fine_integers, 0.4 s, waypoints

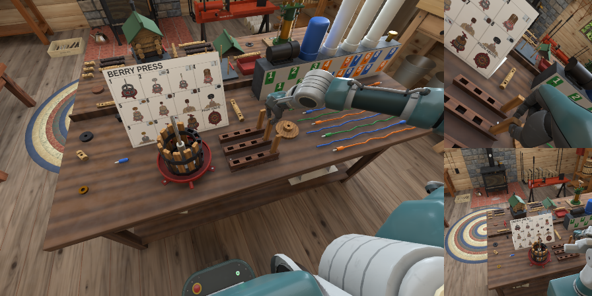R 519 -330 151, 0 0 -100, 100 3 0, 1, tips 15 34 124, 16 57 125, 7 44 68, -10 40 60, -21 39 54. Base. Camera 123 -27 631, 55 -17 -82, -29 -96 0
51865,-32974,15100,-21828,-22571,41,91,1513,3415,12390,1601,5650,12514,665,4363,6813,-980,3989,6010,-2101,3945,5429,0,0,0

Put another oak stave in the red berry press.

51646,-29233,20316,-19964,-24280,3,0,1612,4325,12114,1713,4812,12213,668,4368,6396,-998,4086,5761,-2091,4014,5253,-4,11,-1
